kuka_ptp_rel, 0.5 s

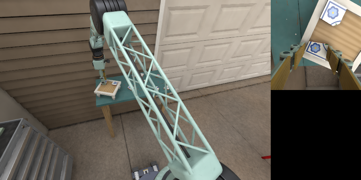R joints -16 57 71 0 52 116, 960 267 112, 0 0 -100, -99 17 0, 64. Torso joints 166. Camera 59 189 800, 70 -18 -69, -26 -97 0

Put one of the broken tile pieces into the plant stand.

PTP_REL {A1 -0.01, A2 -0.03, A3 0.07, A4 -0.05, A5 -0.10, A6 0.03}
GRIP(78.8)
